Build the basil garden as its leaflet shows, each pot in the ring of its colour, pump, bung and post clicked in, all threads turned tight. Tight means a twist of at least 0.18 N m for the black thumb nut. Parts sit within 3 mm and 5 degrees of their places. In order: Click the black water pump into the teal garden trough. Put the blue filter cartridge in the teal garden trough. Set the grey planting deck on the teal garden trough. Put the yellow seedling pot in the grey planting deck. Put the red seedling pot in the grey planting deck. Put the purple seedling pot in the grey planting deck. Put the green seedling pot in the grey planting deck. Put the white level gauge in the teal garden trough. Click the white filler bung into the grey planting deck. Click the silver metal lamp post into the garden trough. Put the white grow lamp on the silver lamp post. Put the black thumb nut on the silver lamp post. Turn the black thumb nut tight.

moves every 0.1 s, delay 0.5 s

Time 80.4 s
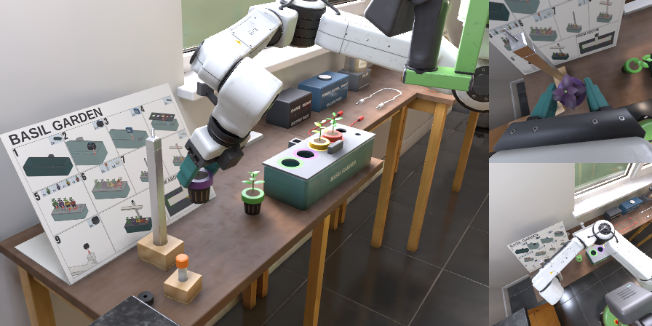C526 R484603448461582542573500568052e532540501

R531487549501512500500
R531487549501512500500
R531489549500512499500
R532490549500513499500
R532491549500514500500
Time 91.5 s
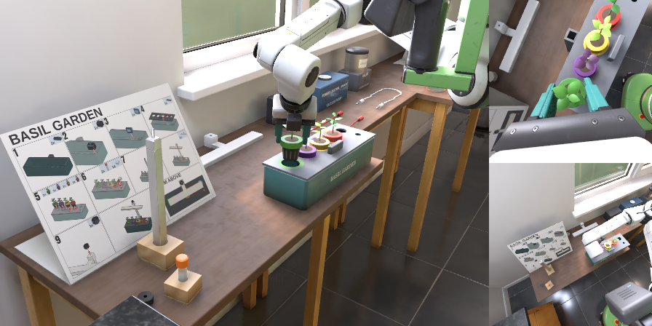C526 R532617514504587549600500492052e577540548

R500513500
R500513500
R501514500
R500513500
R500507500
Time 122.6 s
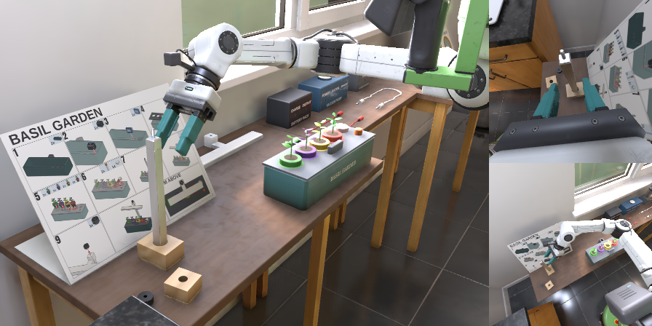C526 R467597453461570440416500554046e555570536

R492516486
R492515487
R492514489
R494512490
R497508494
R499503497
hold
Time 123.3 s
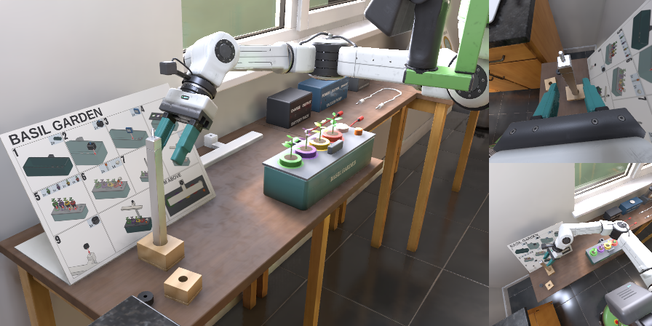C526 R465602449461570440416500554046e552573533

R500499500500500500463
hold
hold
hold
hold
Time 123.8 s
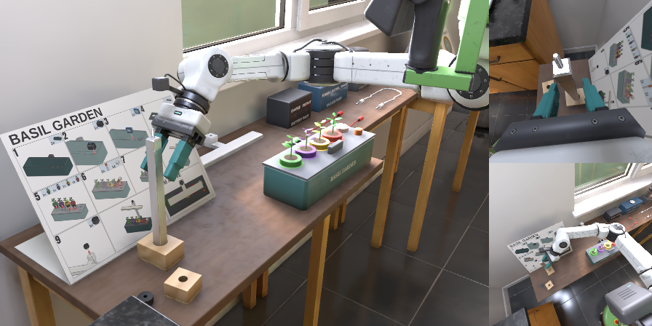C526 R463606445461570440416500554046e550575531

hold
hold
hold
hold
hold
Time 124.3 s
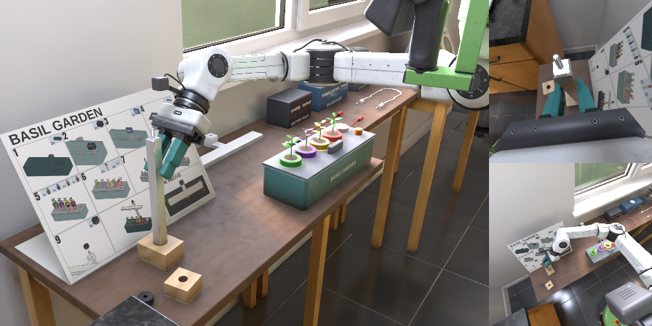C526 R463606445461570440416500554020e550575531

R500491500
R500483500
R500478500
R500478500
R500477500
R501478501
R503480503500501500500
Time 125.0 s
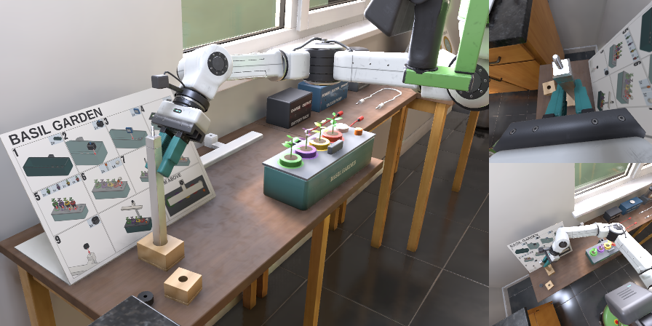C526 R462603445461571441416500554019e550573531

R505483507500503500500
R510488514500508500500
R515493522500514500500
R521495529500517500500
R525496534500518500500
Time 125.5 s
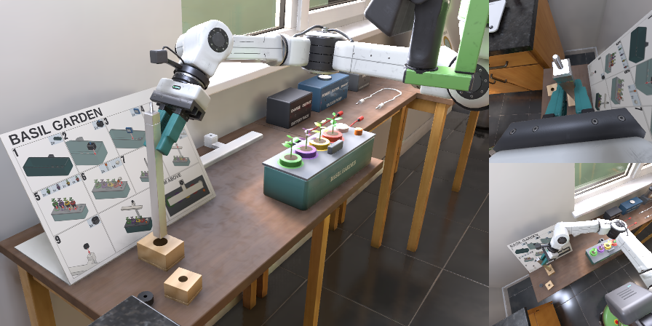C526 R463592446461571441416500555019e549566531

R528495539500519500500
R530493541500519499500
R527493536500519499500
R522493531500519500500
R520493529500519500500
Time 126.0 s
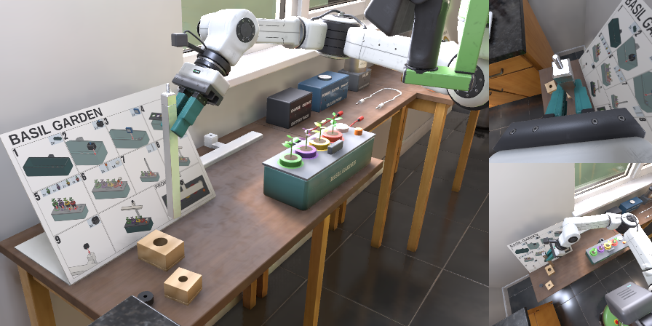C526 R472588458448570452432500574019e562558542

R521491530500520499500
R523491531500520499500
R524490532500520500500
R524490533500519500500
R524490532500519500500
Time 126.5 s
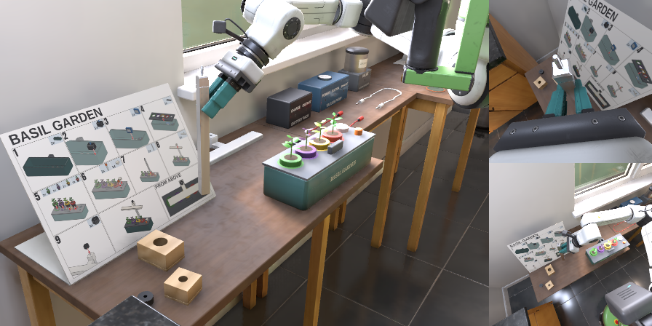C526 R485585477434570473462500592019e582545551

R523492531500520500500
R523492530500520500500
R523493530500519499500e521488498
R524493531500519499500e519501502
R528494536501519500500e526504503
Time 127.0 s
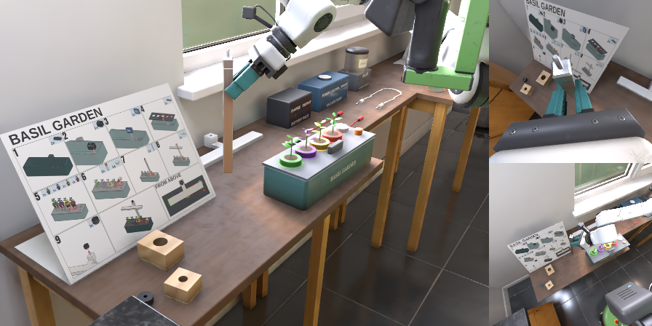C526 R497580494429571497497501600019e598534553

R532495540501520500500
R532497540500520500500
R529500536500519500500
R525504530500517500500
R520508523500515500500
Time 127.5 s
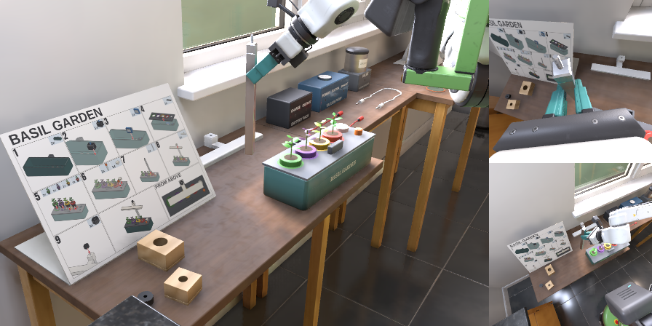C526 R510576511433571522532500595019e611531553

R513514514500509499500
R506517507
R502513502
hold
hold
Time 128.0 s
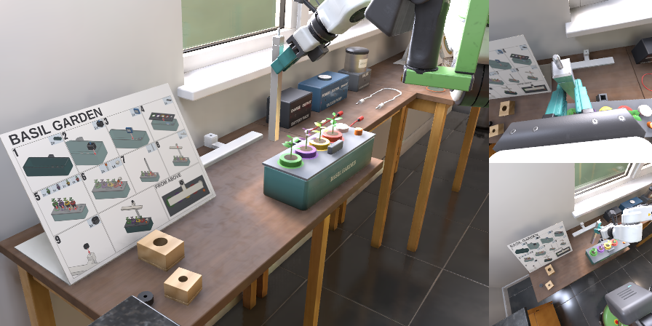C526 R524577529444571543561501579019e624529552

hold
hold
R506499507
R512499514
R518499521501501501500
R520499524
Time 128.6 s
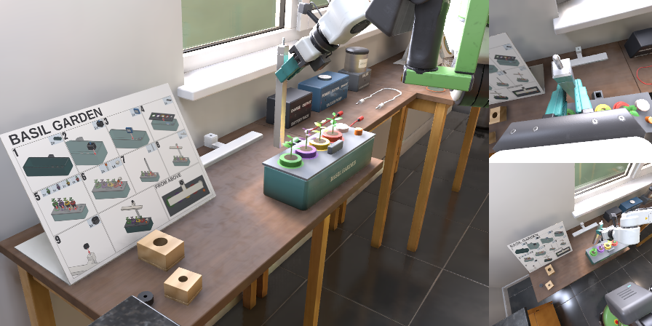C526 R526582530445571544563500578019e624532553

R522499526e540508492
R521499525e538507490
R517499521
R512499515
R506499508
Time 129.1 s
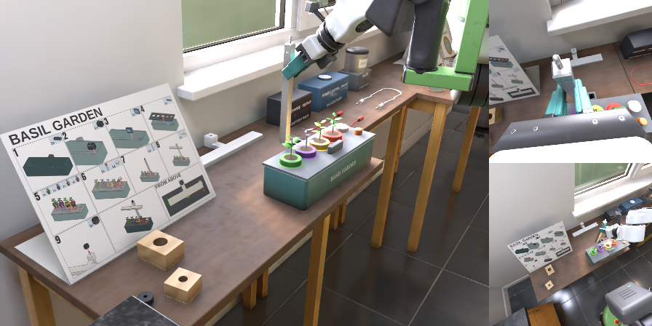C526 R533582538445570545564500577019e637535552

hold
hold
hold
hold
hold
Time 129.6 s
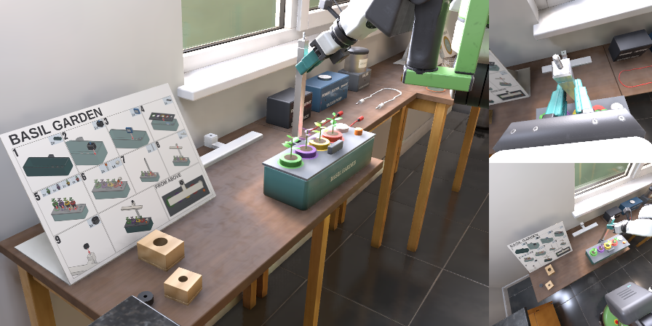C526 R540582548445570545563500577019e650538548

hold
R501505499500499500500
R501509499
R500510499
R500508499
R500507499
R501506500
R500505500
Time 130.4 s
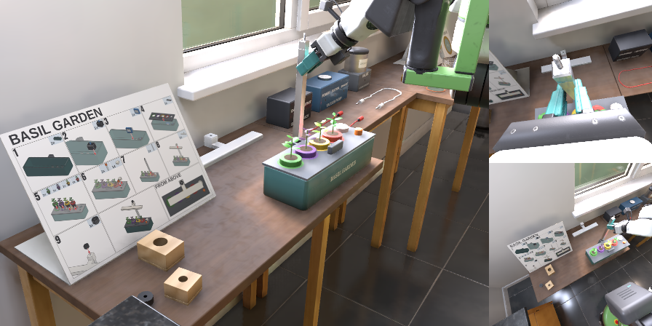C526 R540584548445570545563500578019e651539548

hold
hold
hold
R500505500
R500512500
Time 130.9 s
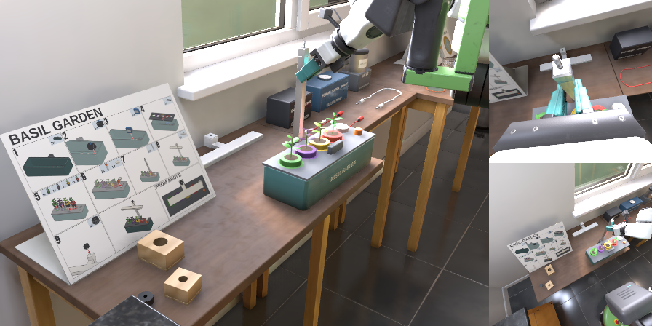C526 R540588548445570545563500578019e650542549

R500514500
R500513499
R500511499
R500509499
R500508500
R500510500
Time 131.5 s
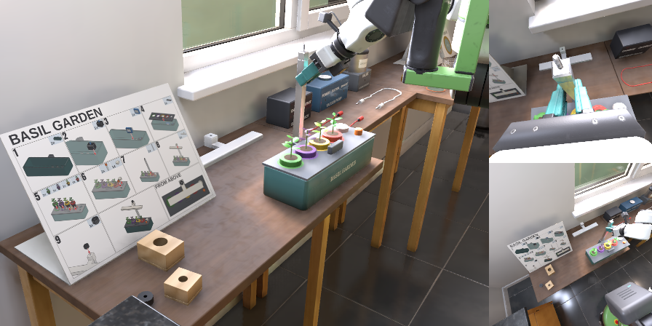C526 R540591548445570545563500578019e650544550

hold
hold
R499506499
R499503499
R500500499
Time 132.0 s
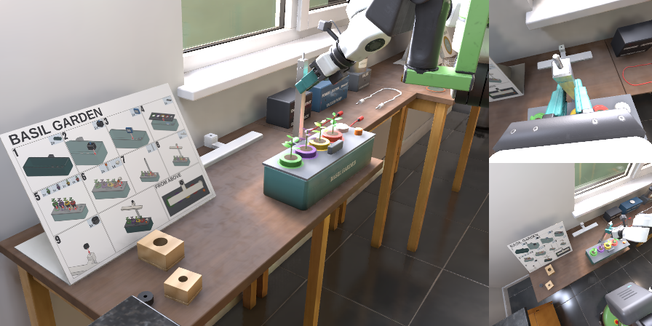C526 R540595548444570545563500578019e650547550

R500498499
hold
hold
hold
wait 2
R500499500500500500500
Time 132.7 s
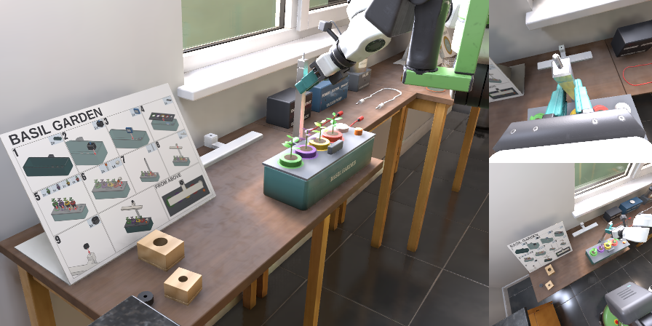C526 R540595548444570545563500578019e650547550

hold
hold
hold
hold
hold
hold
hold
R500500500500500500527
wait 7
R501497499
R501486498
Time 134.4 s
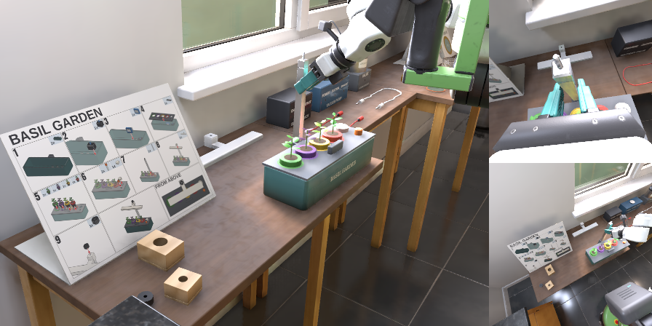C526 R540595548444570545563500578034e650547550

R502473497
R503465497
R503461498499500499500
R501458502
R497455506
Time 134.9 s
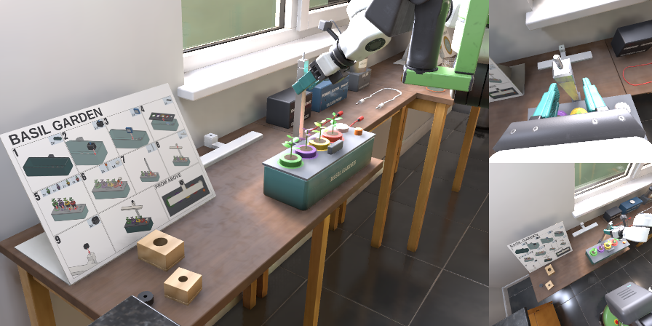C526 R541593547444570545563500578046e650545550

R492453512500499500500
R486456519
R478474529499499499500
R471497537
R469517540499500499500
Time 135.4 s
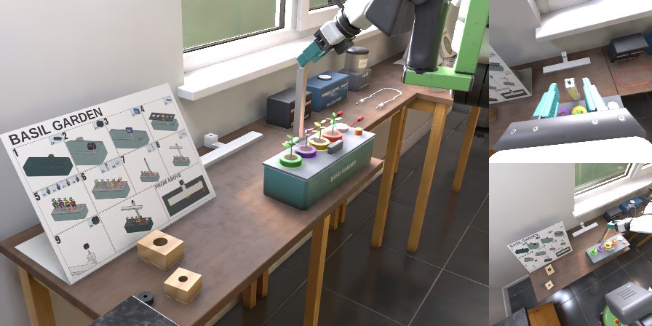C526 R541574547445571545563500578046e652536547

R470528538
R471535535500499499500
R472538533500499499500
R472540531
R472542527499500500500
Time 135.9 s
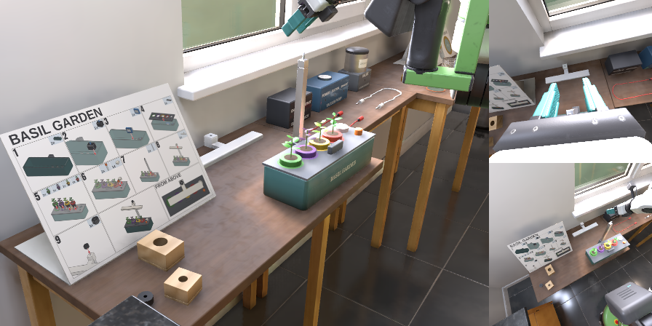C526 R529563563446573542562500578046e642533550

R471544523
R471546519500499499500
R470547513
R470548508500500499500
R470549501
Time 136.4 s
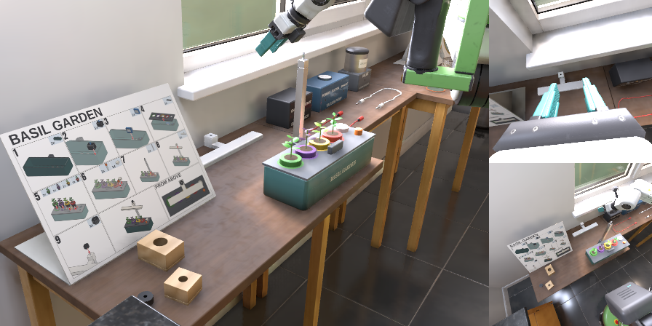C526 R514582580447574541561500579046e627546556

R471550496499500500500
R471550491499499500500
R473549490
R475547490500500499500
R480543492
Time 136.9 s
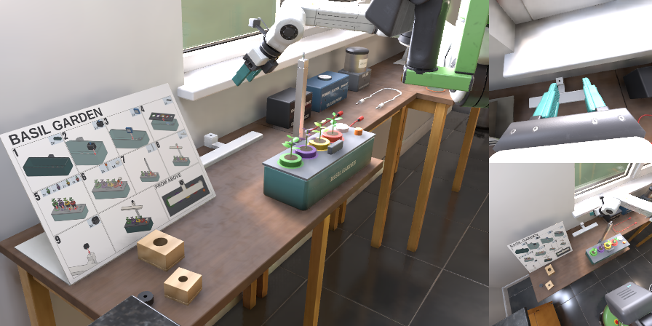C526 R498607587448576540561500579046e611560558

R487535494
R494525497
R498513498500499500500
hold
hold
